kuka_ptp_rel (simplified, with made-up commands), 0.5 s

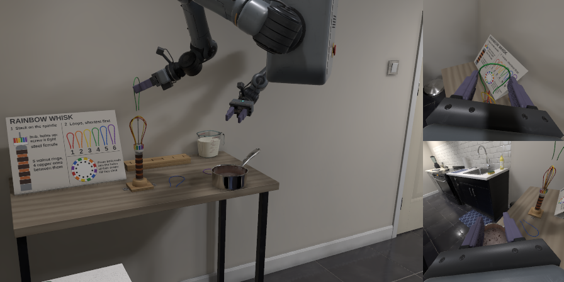R joints 63 88 -113 115 -10 47 -152, 288 -249 256, 7 96 -29, 100 -5 7, 43. L joints 117 -14 -130 100 -77 -35 40, 577 3 395, 88 16 -44, 18 -98 0, 65. Torso joints 568. Base. Camera -174 1382 617, 31 -91 -26, -94 -33 2

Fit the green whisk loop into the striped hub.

L: PTP_REL {A1 -0.89, A2 -0.69, A3 -0.73, A4 -0.67, A5 0.01, A6 -0.78, A7 0.21}
L: GRIP(56.4)
